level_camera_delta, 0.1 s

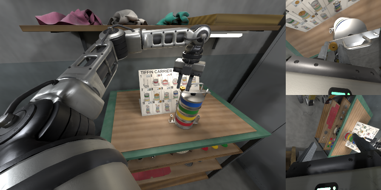R 309 86 -162, -26 85 46, -66 -50 55, 110. L 190 232 392, 0 100 0, 86 0 -51, 29. Base. Head 49 35. Camera 1353, 0 58 81, 100 0 0

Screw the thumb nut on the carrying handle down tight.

R500500500 L500500500500512500500 B500500500 E500500
